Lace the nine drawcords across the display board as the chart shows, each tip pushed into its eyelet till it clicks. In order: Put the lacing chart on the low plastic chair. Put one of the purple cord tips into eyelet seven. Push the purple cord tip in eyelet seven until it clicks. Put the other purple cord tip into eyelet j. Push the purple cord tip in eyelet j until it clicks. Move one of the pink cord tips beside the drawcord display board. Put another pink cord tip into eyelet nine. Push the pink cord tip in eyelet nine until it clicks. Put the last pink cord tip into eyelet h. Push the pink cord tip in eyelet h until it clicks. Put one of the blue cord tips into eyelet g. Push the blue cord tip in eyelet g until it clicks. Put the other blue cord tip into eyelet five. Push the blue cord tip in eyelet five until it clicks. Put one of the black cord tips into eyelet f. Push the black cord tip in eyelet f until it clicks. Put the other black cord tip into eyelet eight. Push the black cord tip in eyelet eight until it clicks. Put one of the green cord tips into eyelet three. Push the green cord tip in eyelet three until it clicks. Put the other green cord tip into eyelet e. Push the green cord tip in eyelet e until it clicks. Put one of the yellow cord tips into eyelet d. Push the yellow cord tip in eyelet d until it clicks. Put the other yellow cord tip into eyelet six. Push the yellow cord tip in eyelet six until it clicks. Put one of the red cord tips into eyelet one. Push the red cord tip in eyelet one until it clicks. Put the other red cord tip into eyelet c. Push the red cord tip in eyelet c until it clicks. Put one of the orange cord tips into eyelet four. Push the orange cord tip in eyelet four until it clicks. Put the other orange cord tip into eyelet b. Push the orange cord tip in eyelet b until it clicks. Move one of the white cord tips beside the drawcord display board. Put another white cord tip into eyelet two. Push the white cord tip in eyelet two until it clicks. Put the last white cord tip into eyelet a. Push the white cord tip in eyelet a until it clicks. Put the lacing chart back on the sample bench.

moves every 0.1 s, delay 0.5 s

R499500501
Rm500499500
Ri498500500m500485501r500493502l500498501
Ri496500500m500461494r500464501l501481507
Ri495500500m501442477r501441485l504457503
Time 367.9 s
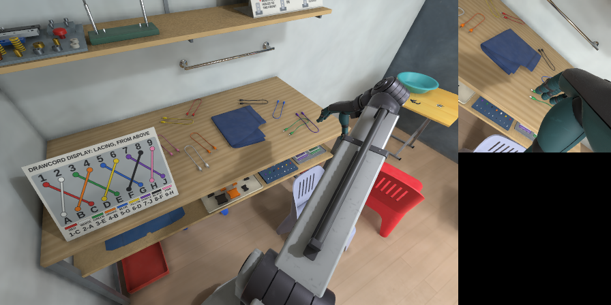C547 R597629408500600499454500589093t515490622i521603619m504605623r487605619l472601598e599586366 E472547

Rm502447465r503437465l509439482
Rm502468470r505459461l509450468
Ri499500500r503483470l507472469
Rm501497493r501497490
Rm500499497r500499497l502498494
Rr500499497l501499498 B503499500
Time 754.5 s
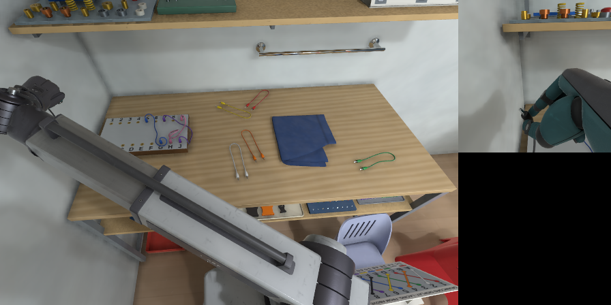C553 R369604369440574529522481596000t515539623i516561622m507533576r492530571l482531563e419580318 E495553

R542524517495498489500m500500498r500500496l501500498
R542526517495497488500r500500496l501500498
R541527517495497487500i501493499m500499498
R540528516495497487500
R539529516496497486500
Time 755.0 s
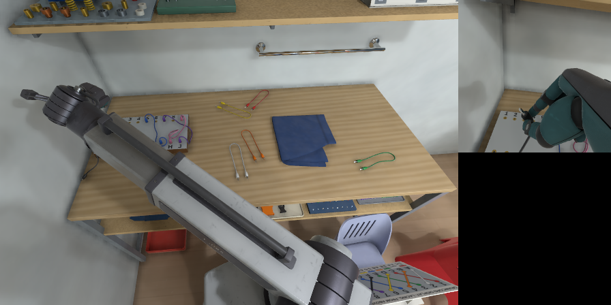C553 R393616378452585520515485598000t515539623i516560622m507533575r492529569l483531562e437585327 E495553

R538530516496496485500
R536532515495496485500
R532533513496496485500
R518535507496495484500
R501537499496495483500
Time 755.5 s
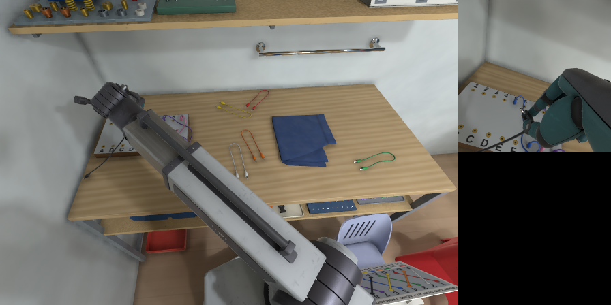C552 R417627390473596510507491599000t515540622i516561622m507533574r492529566l483530559e451588341 E495553

R485537488497495484500
R475536479498495486500
R471535475498495487500
R470533474498496488500
R469533474498496489500
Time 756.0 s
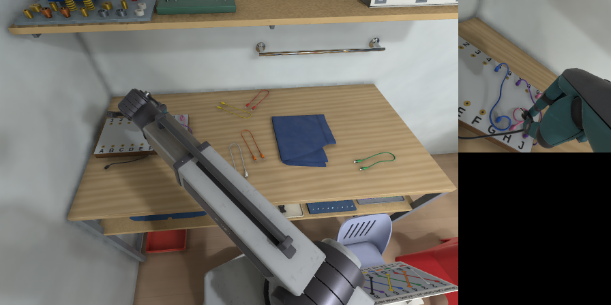C552 R429647394501600501496499600000t515540622i516561622m507533573r492529566l483530559e452599348 E495553

R470534474498496490500
R474534477499496491500
R478533481499496493500
R485530488499497495500
R492526494
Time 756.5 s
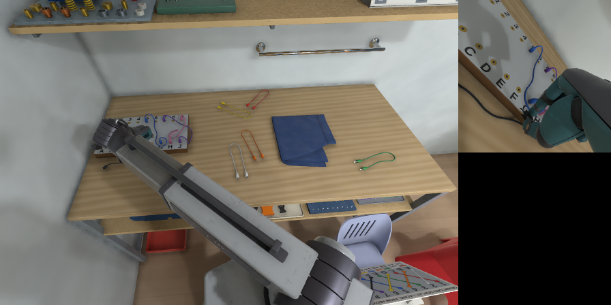C552 R415666380526597499488504599000t515540622i516561622m507533573r492529566l483530559e430615339 E495553

R497519498499500499500t500508498i501494499
R500511500t500506498i501496499m500500501r499500500l501501502
R501505501i501495499m500501503r499500501l501501503
Ri500496499r499500502
Rm500501503l501500503
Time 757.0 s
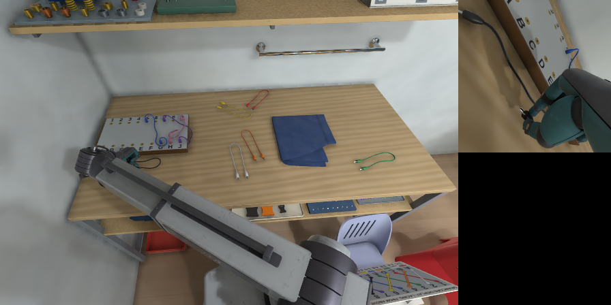C553 R404688367538592500483507598000t515540622i516561622m507533573r492529566l483530559e416635329 E495553

Rt501507498i501494499r500500501
R501501501t501508498i501493499m500500502
R501500501t501508497i501492498m500499501r500500498l501500500
Ri501493498m500499500r500500497
Rm500499499
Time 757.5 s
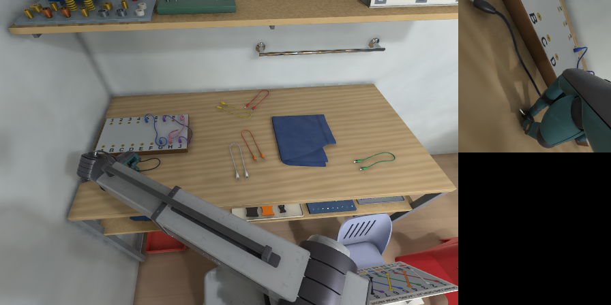C553 R404691367539592500483507598000t514540622i516562622m507534575r492529569l483531561e415637329 E495553

Rl501500500
R501500501
hold
hold
hold
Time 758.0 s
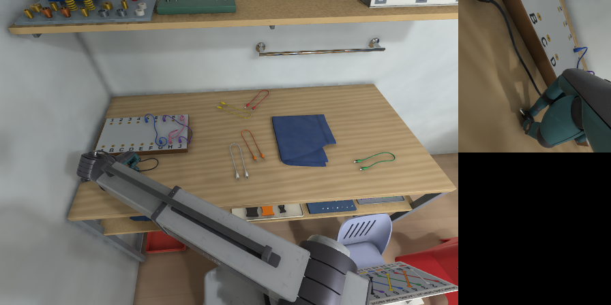C553 R404691367539592500483507598000t514540622i516561622m507533575r492530569l483531561e415637329 E495553

hold
Rt501505499i501496500
Rt500501500i500499500r500500499l501500500
Rt500499500i500501500r500500501l500500501
Rr499500500l500500501
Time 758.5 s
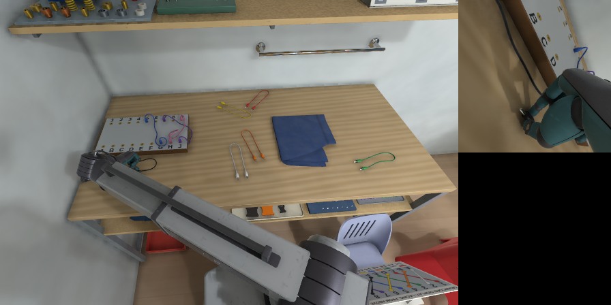C553 R404691367538592500483507598000t514540622i516561622m507533575r492529568l483530561e415637329 E495553

Rt500499500i500501500r499500500l500500501
Rr500500499l501500500
Rl501500500
Rt500500499i500500499
hold
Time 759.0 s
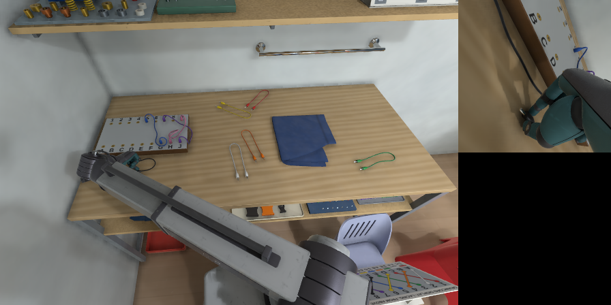C553 R404691367538592500483507598000t514538623i516563622m507533575r492529569l482530561e415637329 E495553

hold
hold
R500500500t501494500i499509501m500504512r499502509l500502509
Ri499505501l500502510
Ri499504501
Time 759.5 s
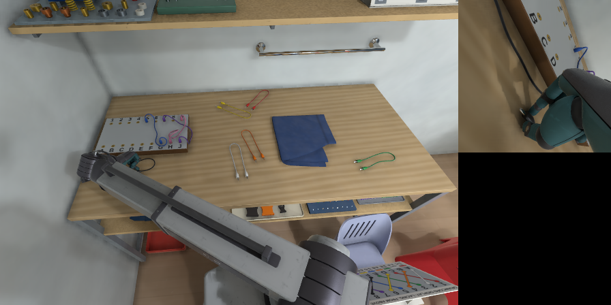C553 R404691367538592500483507598000t514537622i516563622m507533575r492529569l483530561e415637329 E495553

Ri500498501
Rt500499500i500500501l500501501
Ri500498500
Rt500501500i500499500
Rt501506498i501494499m500499498r500499497l501500499
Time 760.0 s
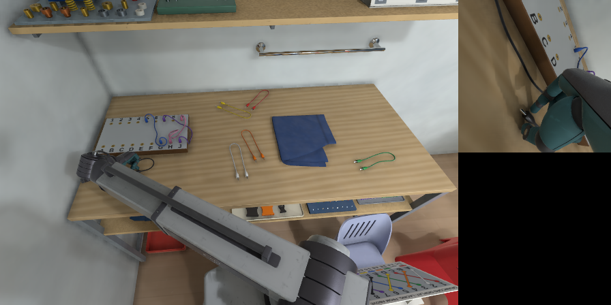C553 R404691367538592500483507598005t515532622i515568622m507536586r491531578l482532570e415637328 E495553

Rt501508498i501493499m500498496r500499496l502499496
Rm500498496r500499496
Rt500503499m500498496r500499496l502499496
Rt500503500m500498496r500499496l501499496
Rt500502500i500499500m500498496r500499496
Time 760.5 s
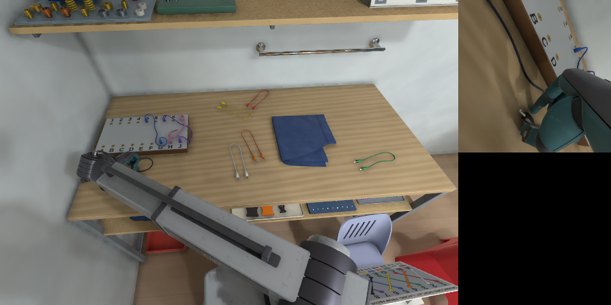C553 R404691367538592500483507598003t515533622i515566623m507537587r491532578l482532570e415637328 E495553

Rm500499496r500499496l500500498
Rr500500496l500501500
Rm500501500r500500498l500501501
Rt499501500m500501502r500501500l500501503
Ri500499500m500501503r500500502
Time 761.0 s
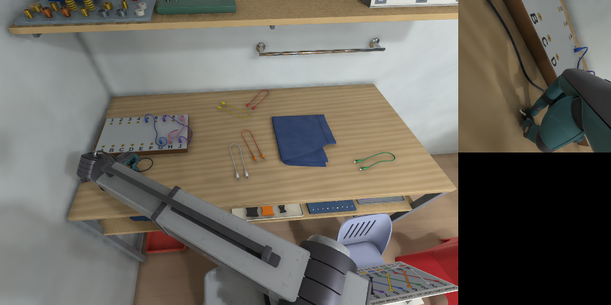C553 R404691367538592500483507598000t516538621i516562622m507533580r492530573l483530563e415637328 E495553

Ri500501500m500501503r500500502l500500504
Rt500501500m500501503r500500502
Rl500501503
Rm500501502r500500501
Rm500501502r500500501l500501502
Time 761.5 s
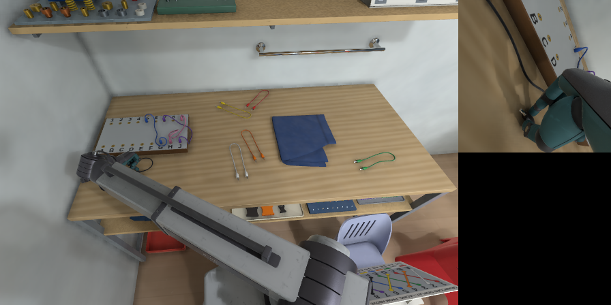C553 R404691367538592500483507598000t515538621i516562622m507534580r492530572l482531564e415637328 E495553

hold
Rl501500502
Rm500500501
hold
Rl500500501
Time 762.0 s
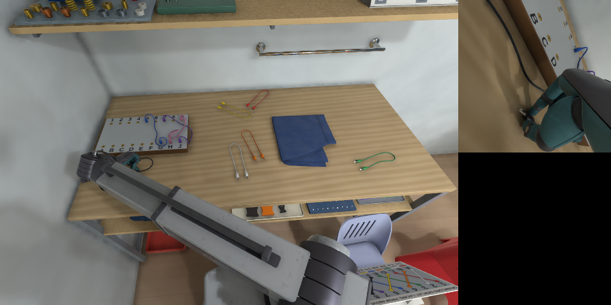C553 R404691367538592500483507598000t515538621i516563622m507535583r492530575l482532567e415637328 E495553

hold
Rr500501500
hold
hold
hold
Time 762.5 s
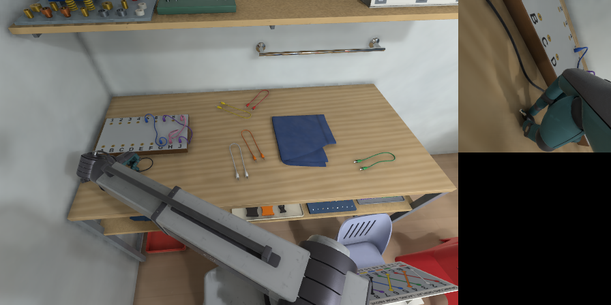C553 R404691367538592500483507598000t515538621i516563622m507536585r492530576l482532568e415637328 E495553

hold
hold
hold
hold
hold
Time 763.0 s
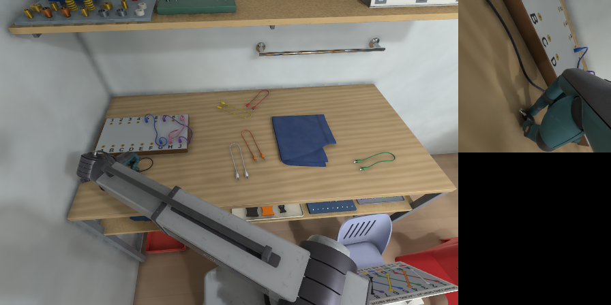C553 R404691367538592500483507598000t515538621i516563622m507536585r492531577l482532569e415637328 E495553

hold
hold
hold
hold
hold
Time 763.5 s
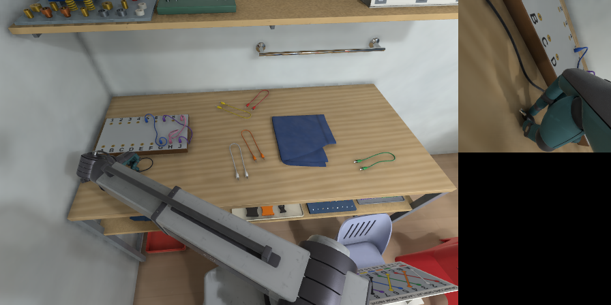C553 R404691367538592500483507598000t515538621i516563622m507536585r492531577l482532569e415637328 E495553

hold
hold
R501495501
R501490501500500501500
R499485502500499504500t500494500
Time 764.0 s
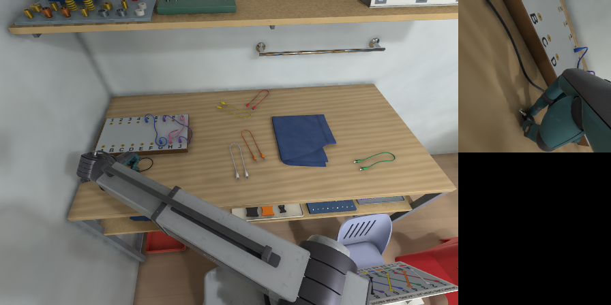C553 R404691367538592500483507598000t515538621i516563622m507536585r492531577l482532569e415637328 E495553

R497481502499499507500
R495483503498499511500
R494489504498499514500t500497501i500501500m500501502r499500501l500501502
R493493505497499515500
R492495505497499516500
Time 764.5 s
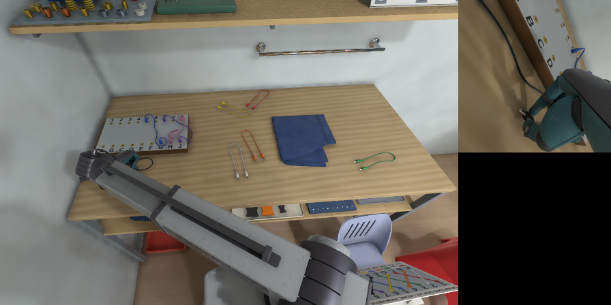C552 R404682371536593500482507598000t515537621i516563622m507536585r492531577l482532569e416629332 E495553

R492497504497499517500
R492499504497498518500
R492501505497498518500
R492501505496499517500
R492502505496499517500
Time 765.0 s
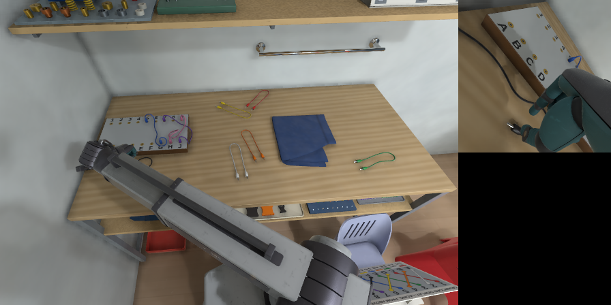C553 R398681368512599496478507597003t515531622i516564622m507536586r491532578l481532570e424627331 E495553

R492502505496498517500
R492502505496498517500
R492503505496498517500
R492503505496498517500
R492503505495499517500
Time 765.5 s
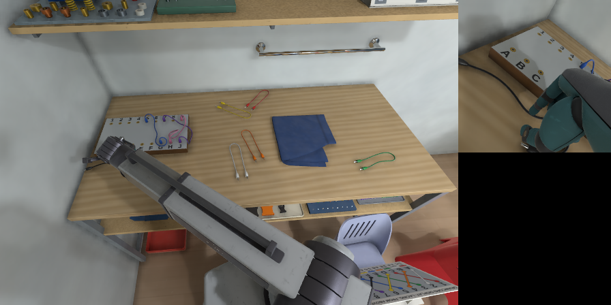C552 R392677374477597488474505596004t515531622i516564622m507536587r491532578l481532570e434625339 E495553

R492504505495499516500
R493503505496498515500
R494503504496498513500
R496503503497499511500
R497502503498500508500
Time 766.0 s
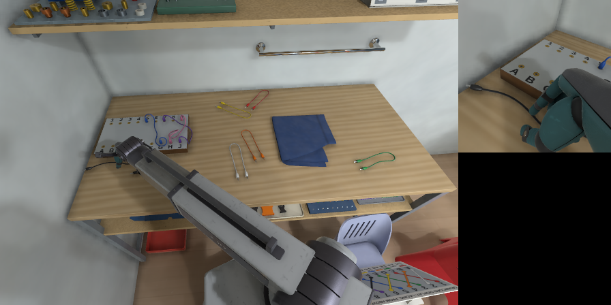C552 R386678376452585481469504595004t515531622i516564622m507537587r491532578l481532570e441632344 E495553

R498501502498500505500
hold
hold
R501499501500500501500
hold
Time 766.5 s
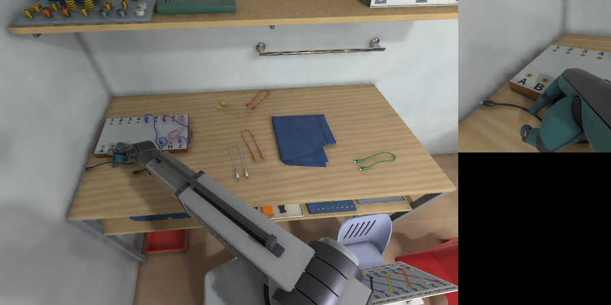C552 R382679377435571474466503594004t515531622i516564622m507537587r491532578l481532570e445640348 E495553

hold
R502496501
R505491500
R513488499500501500500
R522489498500503500500
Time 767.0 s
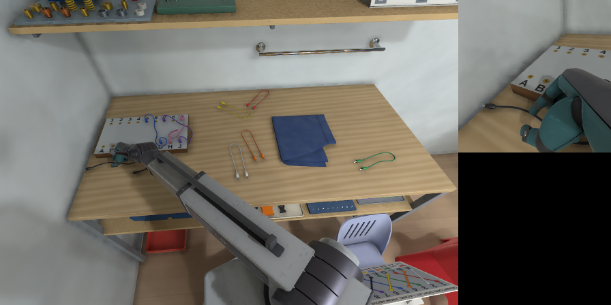C552 R381679377433569474466503594004t515531622i516564622m507537587r491532578l481532570e445640349 E495553

R532490498499504500500
R540491497499504500500
R544493496500505500500
R545494496500506500500
R544498496500506500500
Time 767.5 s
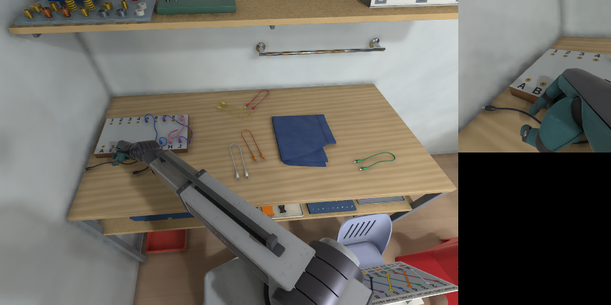C552 R388674376432569476469503595004t515531622i516564622m507537587r491532578l481532570e450637347 E495553

R541503496500505500500
R528511496499504499500
R513518497
R502518499500501500500
R498513500
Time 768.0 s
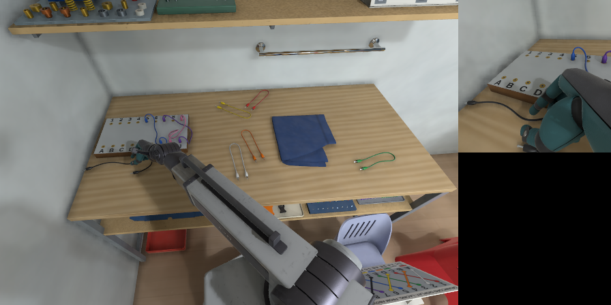C552 R410671374430569482478503598004t515531622i516564622m507537587r491532578l481532570e470633339 E495553

R499506501
R500502501
hold
hold
R495502500500498500500
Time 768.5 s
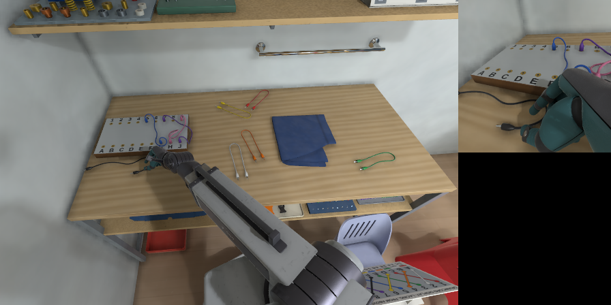C552 R416679373429569485482503598004t515531622i516564622m507537587r491532578l481532570e476639336 E495553

R488505499500496500500
R481508498500494500500
R477510497500493500500
R480512498500495500500
R487512498500497500500
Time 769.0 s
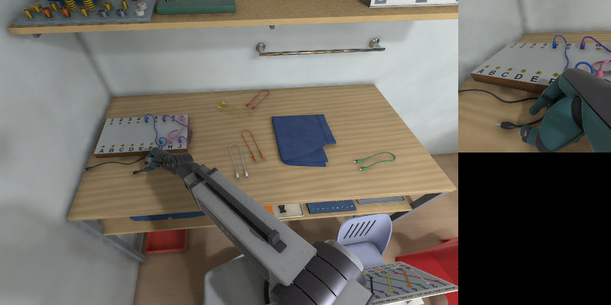C552 R415679372430569484481503598004t515531622i516564622m507537587r491532578l481532570e475640336 E495553

R493509499500498500500
R497505500
R500502500
hold
R501500501
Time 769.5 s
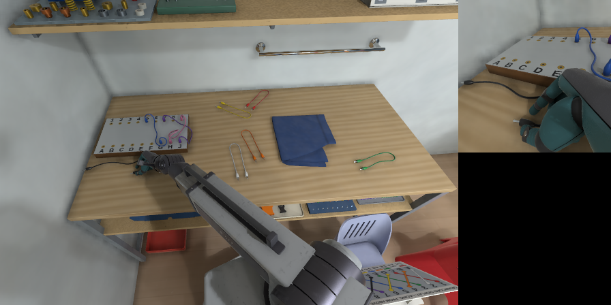C552 R405685371432570477472503596004t515531622i516564622m507537587r491532578l481532570e466645339 E495553

hold
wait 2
R500501501
hold
Rt499499499
R501501501
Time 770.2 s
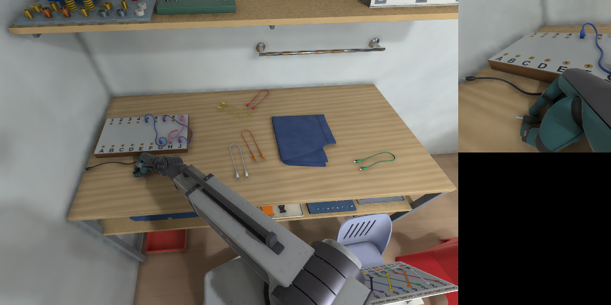C552 R404687370432570477471503596004t516531622i516564622m507537587r491532578l481532570e466646339 E495553

Rt499503500i500503501
Rt499504500i499500500
hold
R500501501t499505500i500498500
Ri500498500
Rt499504500i501497499
Rt499504500i501496499
Rt498504500i500498500
Rt498501499i499506501
Rt499505497i500501500m500499498r500499498l501500499
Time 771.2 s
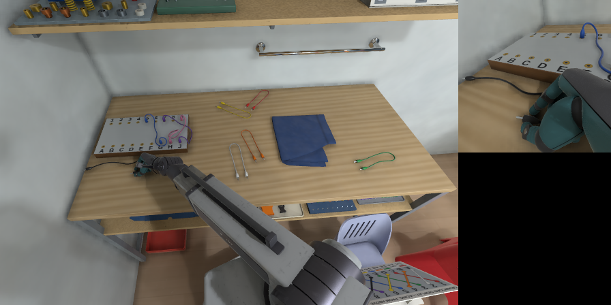C553 R404692367432570477471503595000t516536622i516564622m507537587r491532578l481532570e465651336 E495553

Rt499506497i500498500m500498496r501499496l502499496
Rt499508498i500495499
Rm500498496r500499496l502499496
Rm500498496r500499496l502499496
Ri501495499m500498496r500499496
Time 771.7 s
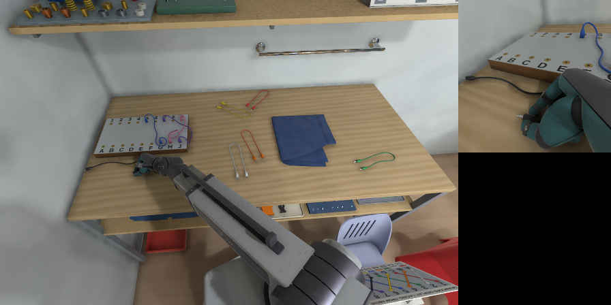C553 R404692367432570477470503595000t517538622i516564622m507536586r491532578l481532570e465651336 E495553

Rm500498496r500499496l501500496
Rm500499496r500499496
hold
Rm500499496r500499496l500500498
R501500501m500499496r500500496
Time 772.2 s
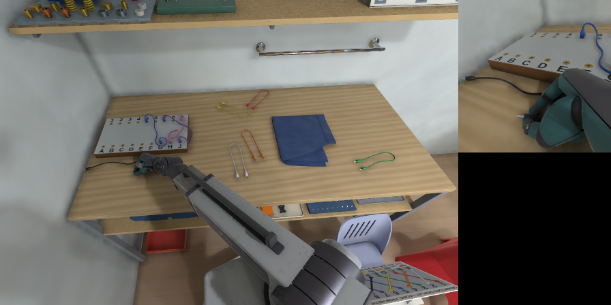C553 R404692367432570477470503595000t516541621i516563622m506534582r492530572l483530563e465651336 E495553

R501499501
R500498501i500494499m500499496r500500497
R500497501t500503499i500497500r500501498
R501495501t500502499m500500499r500501500l501501502
R501490501m500500502r499501501l501501504
R500485501i500498500r499500502
R496477500500502500500t500505499i500496500
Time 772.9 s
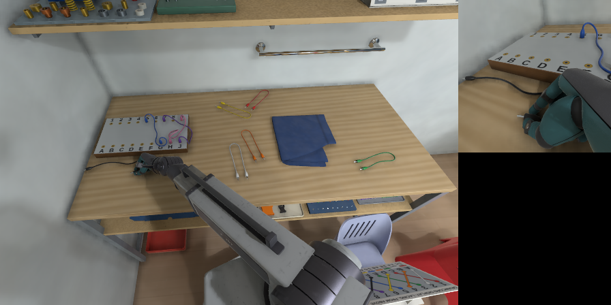C553 R404691367432570477471503595000t516541622i516564622m506533576r492529567l483531559e465650336 E495553

R491470501501503501500
R484464501502505501500
R478459502503507501500t501505498m500501502l500500502
R474458502503508501500
R473459501504509501500
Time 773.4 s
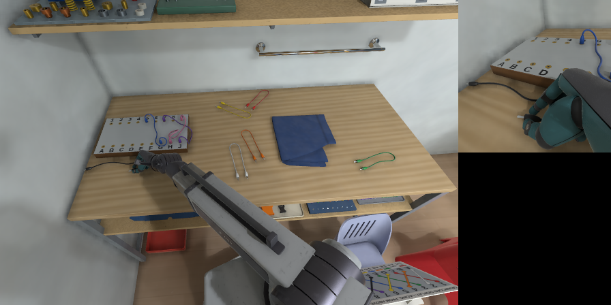C552 R403680370432570478472503596000t516540622i516563622m506533576r492530570l483531562e465640338 E495553

R472460501504510502500t500506498r500500499l501500501
R471460502504510502500t501507498i501495499m500499500
R471460503504509501500t501508498i501494499m500499498r500500497l501500500
R471460502504509500500t501508497i501493498m501499497l501500499
R472459502504509500500r500500496l501500498
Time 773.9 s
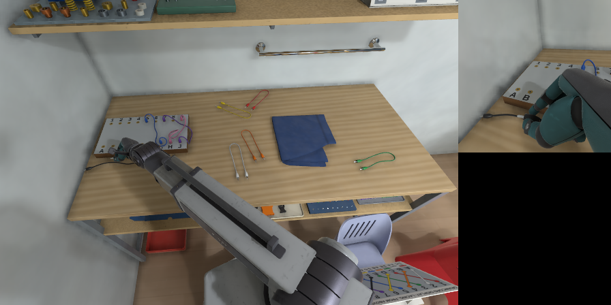C552 R391658371429570491485497599000t516540622i516563622m506534577r492530570l482531562e453624333 E495553

R473459502504509501500m500499497r500500496
R474458502504509501500l501500499
R475458502504509500500
R476457502504508500500t500507498i501493499
R478456502503507500500t500507497i501492499
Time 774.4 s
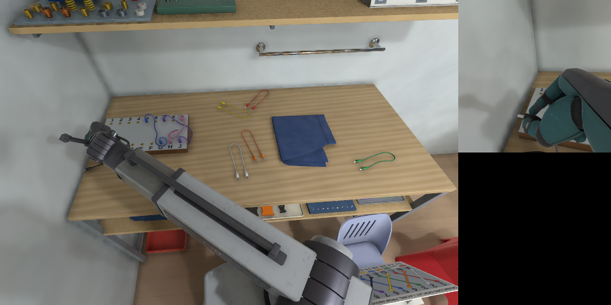C552 R374636373429570509503490599000t517541622i516563622m507533576r492529568l483531561e434607328 E495553

R482454502503506500500r500500498
R486452502503505500500m500500499
R492451502502504500500t500508497
R497452501501503500500t500508497i501495499
R500456500
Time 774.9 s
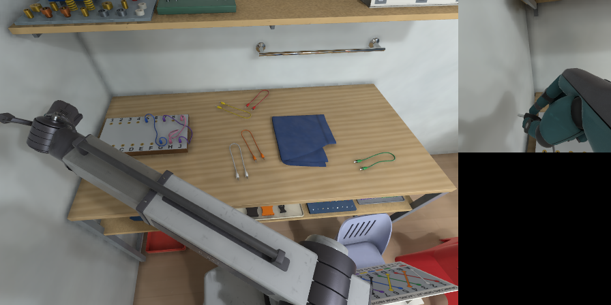C553 R360617370432569525518483597000t516541622i516563622m506533574r492529567l483531559e415593320 E495553

R500462500t500507498i500497499m500500501r499500500l501500502
R501472497t500506498m500500502r499500501
R502482494501501500500m500501503r499500502l501501503
R502491495m500501503l501501503
Rr500500501
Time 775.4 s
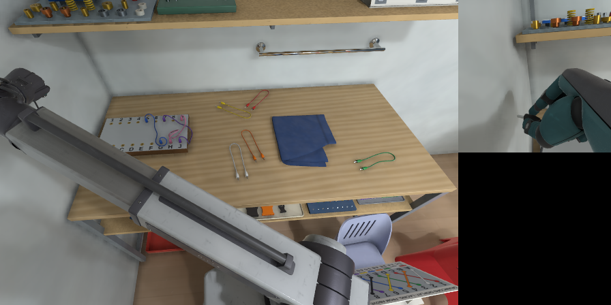C553 R356590370434569531524480595000t516541622i516562622m506533573r492529566l483531559e408571318 E495553

hold
hold
hold
hold
R501506502
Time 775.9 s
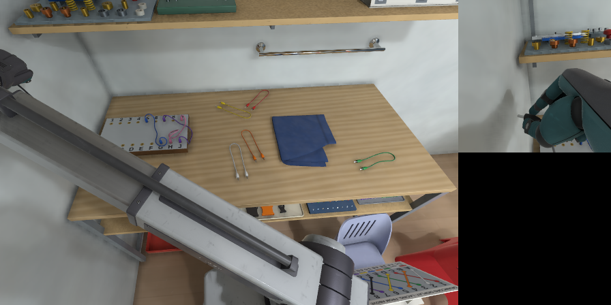C553 R356582368435568533525479595000t516541622i516563622m506534576r492530570l483531562e407564316 E495553

R501513502
R502521502
R503529502
R509536503
R516541506499500500500
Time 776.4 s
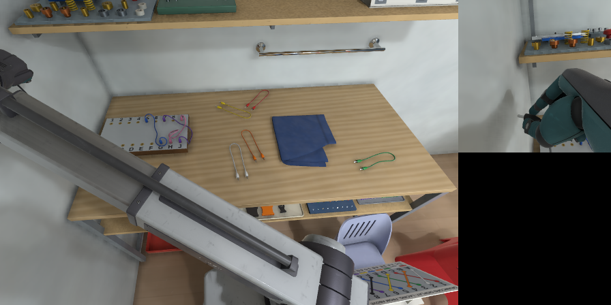C553 R356583368434568533525479595000t516541622i516563622m506534576r492529570l483531562e407565316 E495553

R527537509
R536531512
R542525514
R544520514t501507497m500500502l501500502
R545519515i501495499m500500501l501500501
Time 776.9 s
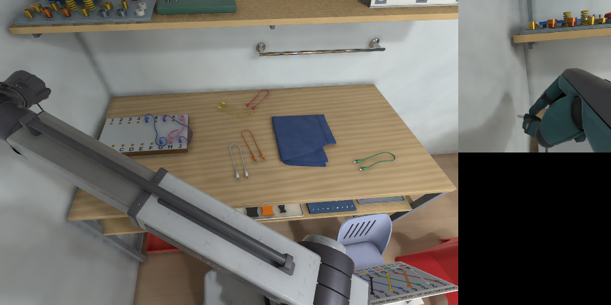C553 R360600369434568532525479595000t516541622i516563622m506534576r492529570l483531562e411580317 E495553

R544521515t501508497i501494499m500499500r500500498l501500500
R543523514i501492498m500499498r500500497l501500499
R542525514m501499497r500500496l501500498
R542526514
R541527514t500508497i501493499r500500496
